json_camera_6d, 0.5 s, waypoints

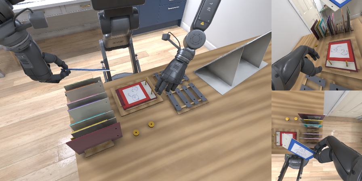R -231 -69 464, 24 -8 97, -4 99 9, 0, tips 14 40 124, 23 54 125, 5 54 125, -10 43 56, -22 42 51. L 110 -11 617, -19 64 75, 54 -56 62, 29, tips 15 -25 125, 23 -69 125, 6 -69 125, -10 -40 66, -22 -39 60. Base. Camera 556, 0 -62 -79
{"right": {"position": [-0.231, -0.069, 0.464], "rotation": [0.969, 0.066, -0.238, -0.044, 0.995, 0.094], "gripper": 0.000, "thumb": [0.014, 0.040, 0.124], "index": [0.023, 0.054, 0.125], "middle": [0.005, 0.054, 0.125], "ring": [-0.010, 0.043, 0.056], "little": [-0.022, 0.042, 0.051]}, "left": {"position": [0.110, -0.011, 0.617], "rotation": [-0.817, -0.525, 0.239, 0.544, -0.563, 0.622], "gripper": 0.029, "thumb": [0.015, -0.025, 0.125], "index": [0.023, -0.069, 0.125], "middle": [0.006, -0.069, 0.125], "ring": [-0.010, -0.040, 0.066], "little": [-0.022, -0.039, 0.060]}, "base": [0.000, 0.000, 0.000]}

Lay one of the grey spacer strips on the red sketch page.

{"right": {"position": [-0.221, -0.054, 0.502], "rotation": [0.868, 0.374, -0.327, -0.171, 0.842, 0.511], "gripper": 0.000, "thumb": [0.017, 0.063, 0.114], "index": [0.021, 0.041, 0.120], "middle": [0.005, 0.044, 0.119], "ring": [-0.010, 0.042, 0.056], "little": [-0.021, 0.042, 0.050]}, "left": {"position": [0.175, 0.005, 0.614], "rotation": [-0.424, -0.720, 0.549, 0.905, -0.314, 0.286], "gripper": 0.030, "thumb": [0.015, -0.024, 0.125], "index": [0.023, -0.069, 0.126], "middle": [0.006, -0.069, 0.125], "ring": [-0.010, -0.040, 0.065], "little": [-0.021, -0.039, 0.059]}, "base": [0.000, 0.000, 0.000]}
